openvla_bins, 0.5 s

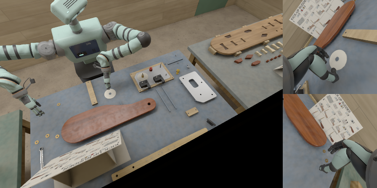R -592 90 773, 3 52 85, 59 68 -44, 51, tips 13 7 105, 18 71 106, 4 71 106. L -239 -60 968, 3 52 85, -18 -84 52, 25, tips 13 -14 90, 13 -65 91, 5 -36 63. Base. Camera 845, -3 -52 -85

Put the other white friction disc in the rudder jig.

128 128 128 128 128 128 163 128 128 128 128 128 128 128 128 128 127 131 133 129 129 130 77 128 128 128 128 128 128 128 128 128 128 128 128
